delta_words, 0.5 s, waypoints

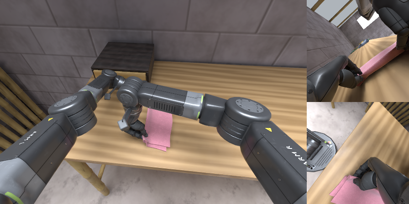R -45 522 309, 56 82 -9, -81 57 13, 0, tips 14 36 125, 21 51 126, 5 52 126, -13 48 122, -28 49 109. L -17 522 496, 56 83 -9, -82 56 12, 0, tips 16 -36 125, 21 -51 126, 3 -48 125, -12 -47 122, -28 -48 109. Base. Head 6 43. Camera 556, 0 73 69, 100 1 0

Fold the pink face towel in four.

R left 1 down 1 near 1 tipaway 0 close 1t507543475i498475487m500487493r500498499l501500500 L left 1 down 1 near 1 tipaway 0t506457476i497527485m502511494r500500500l500500500 B501499500 E501500
